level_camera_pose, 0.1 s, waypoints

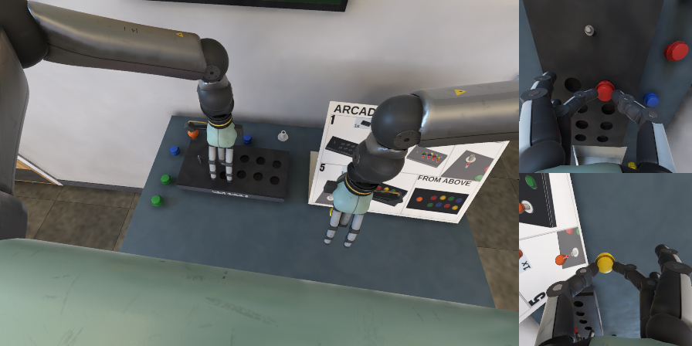R 192 574 224, -1 100 1, -14 0 -99, 19, tips 0 -19 145, 23 78 145, 0 17 146, -23 78 145. L -96 607 414, 0 100 0, 15 0 99, 18, tips 0 18 145, 23 -78 145, 0 -18 146, -23 -78 145. Base. Head 8 60. Camera 1478, 0 87 50, 100 0 0
R548643306499600501486500401019t500500500i500500500m500500500r500500500 L476652354500600500515500599018t500500500i500500500m500500500r500500500 B500500500 E500500

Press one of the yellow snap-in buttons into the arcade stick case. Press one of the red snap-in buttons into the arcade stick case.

R548643306499600501486501401003t500512495i500501499m500481492 L476653354500600500515500599003t500487495m500519492 B501500500 E500499
